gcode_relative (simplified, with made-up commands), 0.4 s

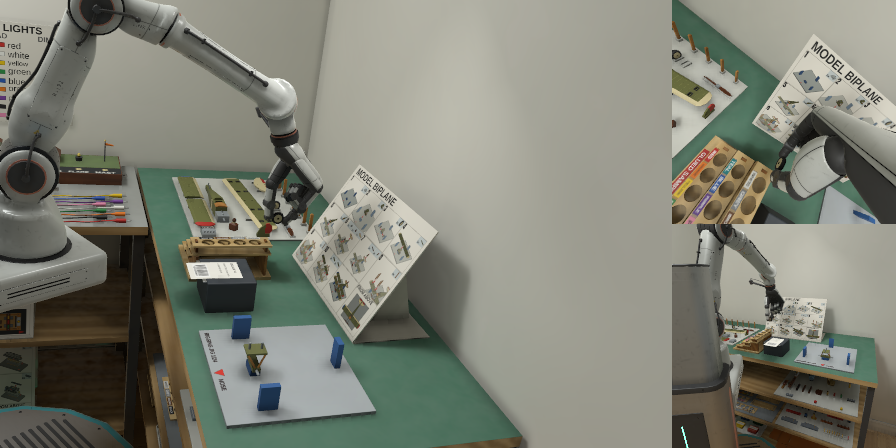R 550 -257 161, -27 15 -95, 83 -46 -31, 13, tips 21 43 176, 22 89 178, 9 64 89, -14 60 79, -31 60 72. Base. Camera -599 -1291 793, 74 56 -38, 64 -75 16

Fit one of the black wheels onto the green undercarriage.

G91 G1 X-70.5 Y-65.0 Z0.3 A2.0 B-1.2 C0.5 S0.0
